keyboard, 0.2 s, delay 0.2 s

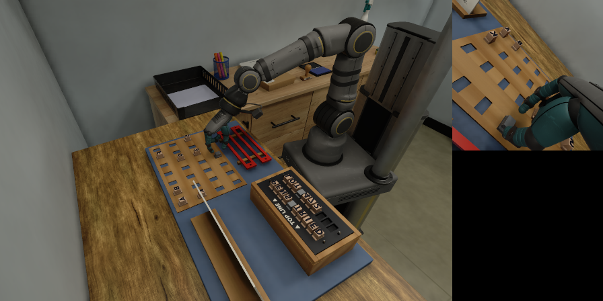R -34 495 591, 0 100 0, -89 0 -46, 10, tips 20 20 105, 18 58 106, 5 28 69. Base. Camera 550, -1 65 76, 100 1 0

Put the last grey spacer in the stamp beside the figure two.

> f13 w1 q1
